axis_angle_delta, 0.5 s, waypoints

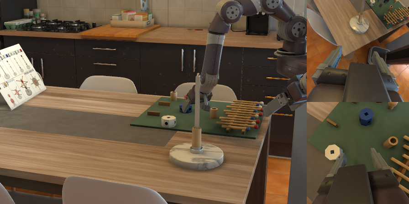R 373 -435 832, -8 -66 -75, -100 6 6, 77. L 515 259 1041, 8 -74 -67, -100 -9 -1, 94. Base. Camera 1432 1229 1445, -44 -85 -29, -89 46 -1

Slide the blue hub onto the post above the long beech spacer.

right position: -5.6 -15.1 -0.5; rotation: -0.06 -0.10 -0.99 28.1
left position: 0.0 -0.1 0.0; rotation: 0.93 0.36 -0.11 0.1
base: 0.0 0.0 0.0
